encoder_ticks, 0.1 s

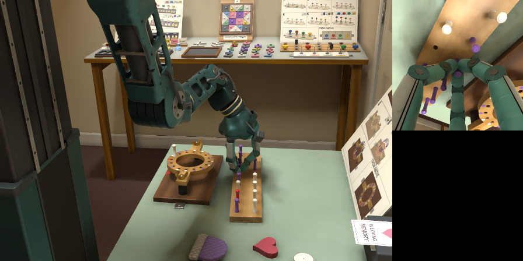R joints -79 13 76 -38 -77 -104, 223 376 46, 0 0 -100, -99 -13 0, 3, tips 0 -9 153, 8 5 153, -10 6 153. Torso joints 805. Base. Camera 336 -643 595, -19 90 -40, 98 19 -5
1153,2198,2915,1610,1168,864,3,0,-9,153,8,5,153,-10,6,153,805,0,0,2048

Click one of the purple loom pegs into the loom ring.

1150,2188,2975,1620,1141,816,9,0,7,143,-13,-8,137,10,-6,138,805,0,0,2048
